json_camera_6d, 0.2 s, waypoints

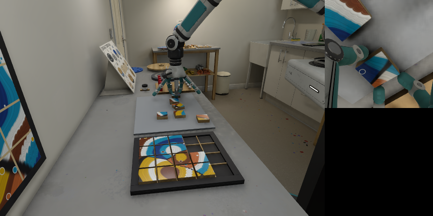R 70 -77 986, 4 91 41, 0 -41 91, 56, tips 0 -36 147, 111 -36 131, 21 29 147, -21 29 147, -113 -36 129. Camera 364, -4 -91 -41
{"arm": {"position": [0.070, -0.077, 0.986], "rotation": [-0.999, 0.036, 0.016, 0.000, -0.411, 0.912], "gripper": 0.056, "thumb": [0.000, -0.036, 0.147], "index": [0.111, -0.036, 0.131], "middle": [0.021, 0.029, 0.147], "ring": [-0.021, 0.029, 0.147], "little": [-0.113, -0.036, 0.129]}}

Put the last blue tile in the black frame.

{"arm": {"position": [0.070, -0.077, 0.986], "rotation": [-0.999, 0.035, 0.015, -0.001, -0.411, 0.912], "gripper": 0.042, "thumb": [0.000, -0.031, 0.147], "index": [0.113, -0.037, 0.129], "middle": [0.016, 0.022, 0.147], "ring": [-0.018, 0.024, 0.147], "little": [-0.113, -0.036, 0.129]}}
